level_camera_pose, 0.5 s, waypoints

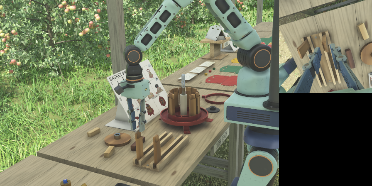R -40 538 1251, 0 100 0, -86 0 51, 27. Base. Camera 1509, -2 31 95, 100 6 0
R490634563500600500414500551027 B500500500

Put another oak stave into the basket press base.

R490641563499600499414499551027
